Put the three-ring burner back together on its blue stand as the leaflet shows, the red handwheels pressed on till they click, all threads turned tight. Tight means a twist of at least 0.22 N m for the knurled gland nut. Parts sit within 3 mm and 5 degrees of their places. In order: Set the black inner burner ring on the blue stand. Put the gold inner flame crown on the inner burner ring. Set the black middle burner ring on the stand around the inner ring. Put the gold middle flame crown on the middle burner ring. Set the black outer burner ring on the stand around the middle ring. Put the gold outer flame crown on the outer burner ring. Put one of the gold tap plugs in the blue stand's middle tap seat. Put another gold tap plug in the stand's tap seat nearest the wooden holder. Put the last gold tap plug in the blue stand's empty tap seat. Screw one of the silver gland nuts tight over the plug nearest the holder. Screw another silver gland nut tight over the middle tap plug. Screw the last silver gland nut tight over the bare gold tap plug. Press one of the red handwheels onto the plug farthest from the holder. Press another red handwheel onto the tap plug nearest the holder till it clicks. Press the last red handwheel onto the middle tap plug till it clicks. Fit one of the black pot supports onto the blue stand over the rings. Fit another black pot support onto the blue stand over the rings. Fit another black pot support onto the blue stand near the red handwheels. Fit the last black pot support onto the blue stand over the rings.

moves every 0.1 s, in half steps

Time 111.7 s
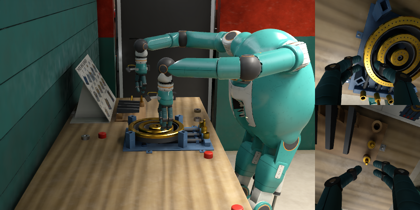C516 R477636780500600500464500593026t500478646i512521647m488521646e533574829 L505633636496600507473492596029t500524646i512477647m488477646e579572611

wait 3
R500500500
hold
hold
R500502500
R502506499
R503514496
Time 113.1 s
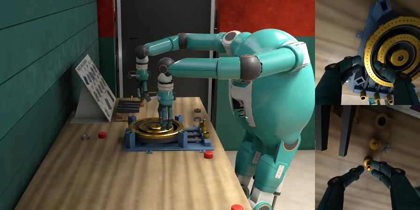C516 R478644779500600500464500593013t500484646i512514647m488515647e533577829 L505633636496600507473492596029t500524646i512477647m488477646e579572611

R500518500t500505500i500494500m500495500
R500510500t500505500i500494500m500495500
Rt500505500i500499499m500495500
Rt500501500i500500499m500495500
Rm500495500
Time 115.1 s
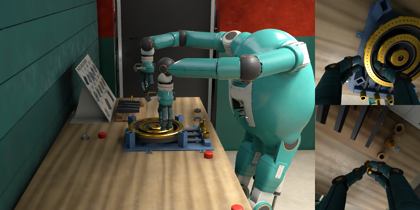C516 R487632767499600500444500583001t500491645i512512647m488506646e532573827 L505633636496600507473492596029t500524646i512477647m488477646e579572611

R562498417500472500500e479508470
R563500414500472500500e476512463
R563504414501470497500
R563500414499472498500
R561498415500472500500
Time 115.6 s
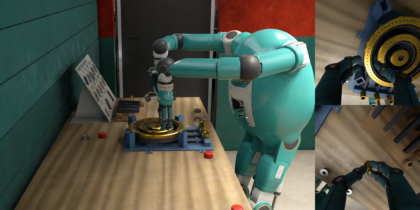C516 R504632744500600500424500566001t500491645i512512647m488506646e525576817 L505633636496600507473492596029t500524646i512477647m488477646e579572611

R563500414500472500500
R563500414499472498500
R563500414499472498500
R561500415500470500500
R563500414500470500500
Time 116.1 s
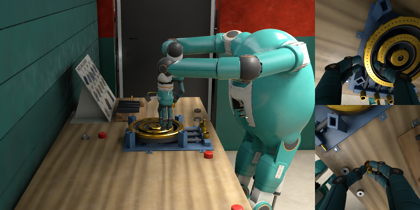C516 R518632723500600500411500545001t500491645i512512647m488506646e518581797 L505633636496600507473492596029t500524646i512477647m488477646e579572611

R563500414499472498500
R563498414499472498500e491502407
R564498416500472500500
R563498414498472501500
R561502415497472499500
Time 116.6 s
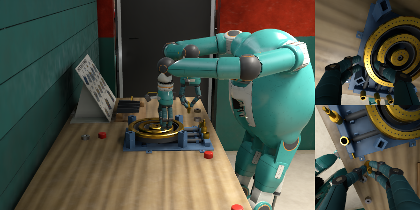C516 R537632698500600500402500518001t500491645i512512647m488506646e516582771 L505633636496600507473492596029t500524646i512477647m488477646e579572611

R558502419499472498500
R557502424500474500500
R546504439500480500500
R532508458500486500500t500503499i500494498
R515508478498492501500
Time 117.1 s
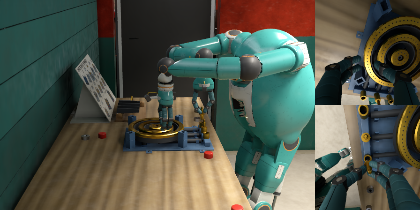C516 R549633682500600501400500499001t500491645i512512647m488506646e520583751 L505633636496600507473492596029t500524646i512477647m488477646e579572611

R507504492
R502502499
hold
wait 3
R500500500
R499502498
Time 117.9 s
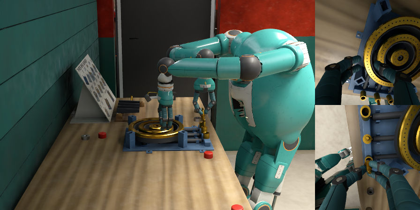C516 R549634681500600500400500498001t500491646i512512647m488506646e521584750 L505633636496600507473492596029t500524646i512477647m488477646e579572611

R499504498501500502500
R500508500502500504500
R500508500503500505500
R500510500
R500510500501500502500
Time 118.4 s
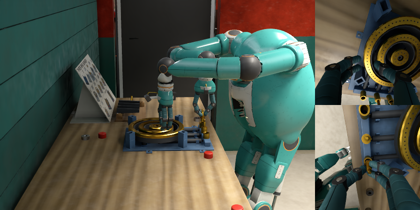C516 R549636681497600501400497498001t500491646i512512647m488506646e521584749 L505633636496600507473492596029t500524646i512477647m488477646e579572611

R500512500
R500510500
R500510500
R500512500
R500512500
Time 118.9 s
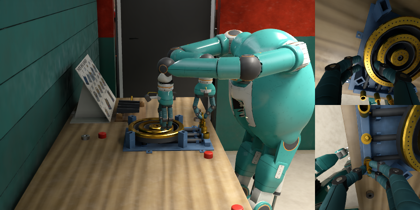C516 R549639681497600501400497498001t500491646i512512647m488506646e521586749 L505633636496600507473492596029t500524646i512477647m488477646e579572611

R500510500
R500510500
R500512500
R500512500
R500510500
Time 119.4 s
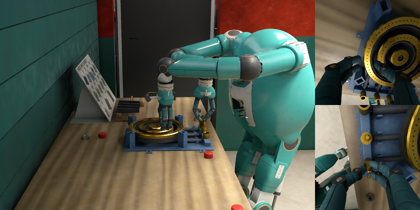C516 R549642681497600501400497498001t500491646i512511647m488506646e522587749 L505633636496600507473492596029t500524646i512477647m488477646e579572611

R500510500
R500510500
R500500500
R500500500500500500500
hold
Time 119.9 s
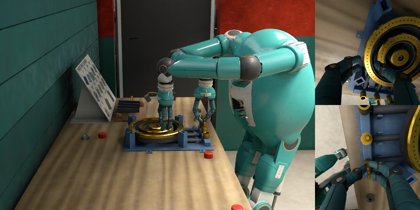C516 R549642681497600501400497498001t500491646i512511647m488506646e522588749 L505633636496600507473492596029t500524646i512477647m488477646e579573611

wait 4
Rt500501499i500498499
Rt500499500i500501500
Rt500498500i500502500m500502500
Rt500497500i500503500m500504500
Rt500496500i500504500m500505500
Rt500491500i500509500m500511500
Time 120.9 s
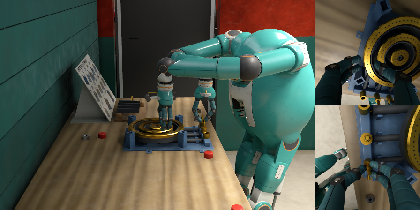C516 R549643681497600501400497498007t500487646i512513646m488509646e522588749 L505633636496600507473492596029t500524646i512477647m488477646e579572611

Rt500492500i500511500m500511501
Rt500494500i500507500
Ri500501500
R500498500 L500498500t500498500i500502500m500501500
R500494500 L500494500t500494498i500505498m500504499
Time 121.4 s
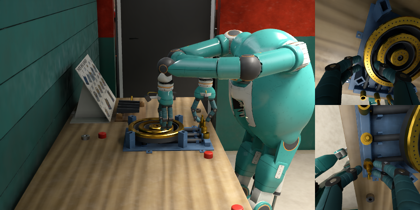C516 R549642681497600501400497498024t500479646i512521646m488519647e522588749 L505632636496600507473492596028t500523645i512478647m488478646e579572611

R500484500 L500486500t500497499i500502499m500501500
R501470502 L500478500t500500501i500500501m500501500
R500460500 L500478500t500502501i500498501
R500456500 L500484500
R500462500 L500492500
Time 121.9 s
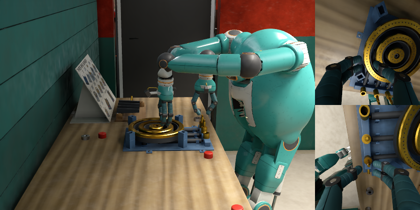C516 R549634681497600501400497498024t500479646i512520646m488519647e521584749 L505628636496600507473492596026t500522645i512479647m488479646e579570611

R500476500
R500490500
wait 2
R500500500
hold
B500499497
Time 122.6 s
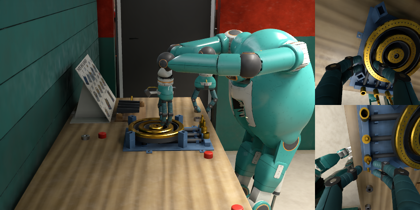C516 R549631681497600501400497498024t500479646i512520646m488519647e521582748 L505628636496600507473492596026t500522645i512479647m488479646e579570611

B501495489
B503490476
B505485464
B505480452
B506476442
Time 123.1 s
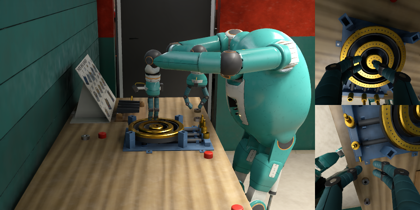C516 R540631697497600502401497511024t500479646i512520646m488519647e520582764 L490628657497600508485492599026t500522645i512479647m488479646e564570621

B507472434
B507470429
B507468425
B507467423
B507468423
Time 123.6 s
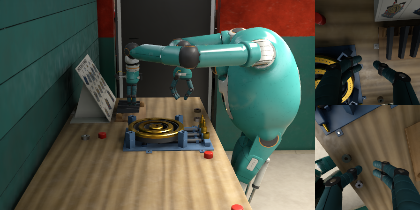C516 R527631736497600502407497537024t500479646i512520646m488519647e526582804 L469628711499600508512492599026t500522645i512479647m488479646e530570655

B507469425
B507471430
B507474436
B506477445
B505481455
